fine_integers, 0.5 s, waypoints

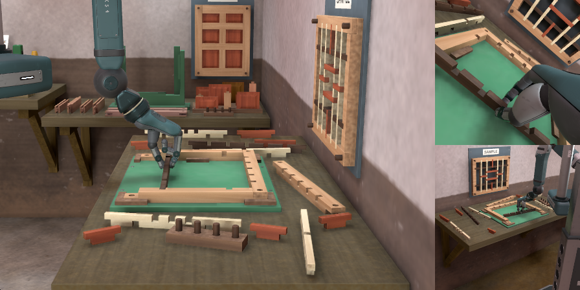R 356 336 45, -3 11 -99, 78 62 4, 0, tips 16 36 124, 16 57 125, 6 45 63. Base. Camera 1269 -736 413, -57 79 -22, 81 58 1
35572,33645,4544,-13327,-27543,-1328,33,1612,3553,12421,1596,5682,12520,649,4491,6302,0,0,0

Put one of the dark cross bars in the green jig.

35620,33724,3299,-13426,-27451,-1510,26,1699,5007,11913,1884,4040,11848,646,4496,6299,5,0,-3
